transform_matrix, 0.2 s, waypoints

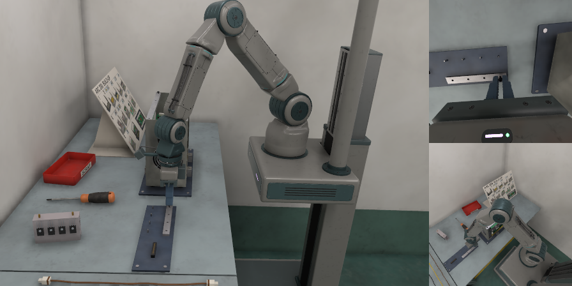R 448 237 39, 0 0 -100, 0 -100 0, 8. Base. Camera 388 1250 639, -6 -92 -38, -100 4 6
matrix: 1.000 0.002 0.000 0.448 0.002 -1.000 -0.005 0.237 0.000 0.005 -1.000 0.039; gripper: 0.008
base: 0.000 0.000 0.000

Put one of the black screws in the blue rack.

matrix: 1.000 0.002 0.001 0.448 0.002 -1.000 -0.004 0.237 0.001 0.004 -1.000 0.037
